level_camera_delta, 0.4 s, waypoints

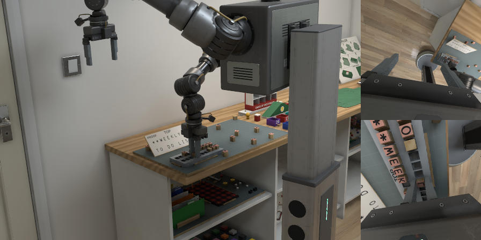R 29 703 1807, 0 100 0, 66 0 -75, 21. L -292 277 1673, 0 100 0, 63 0 78, 110. Base. Camera 750, -1 30 96, 100 4 0

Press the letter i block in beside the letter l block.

R501485501500500500509 L498500501500500500500 B500500500
